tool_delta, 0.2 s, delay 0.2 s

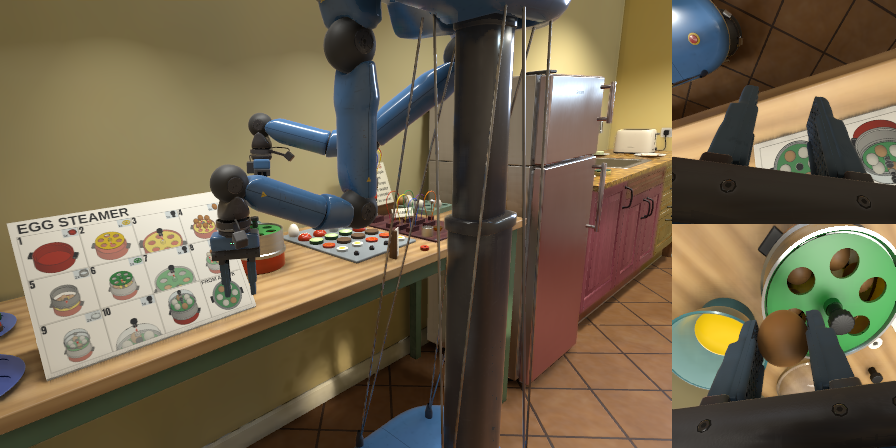R -244 241 1304, -6 100 -5, 18 -4 -98, 36. L -218 343 821, -1 100 0, -99 -1 -17, 41. Base. Camera 446, -1 25 97, 100 5 0

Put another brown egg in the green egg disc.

R501499499500500500496 L500499499500500500500 B500561500
